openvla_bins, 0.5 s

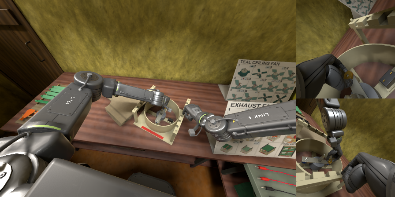R 192 83 552, -10 37 93, -24 -91 34, 0, tips 18 37 68, 14 43 105, 5 37 63, -9 34 55, -19 32 50. L 112 54 691, 3 63 78, -58 64 -50, 10, tips 13 -24 104, 13 -56 105, 6 -36 62, -9 -34 55, -18 -33 49. Base. Head 14 49. Camera 1416, 0 -66 -75

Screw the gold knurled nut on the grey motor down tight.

128 128 128 128 128 128 0 128 128 128 128 127 128 128 128 128 128 128 128 128 128 128 128 129 128 128 175 182 0 131 112 115 132 144 114 128 128 125 128 128 126 128 128 126 128 128 128 128 128
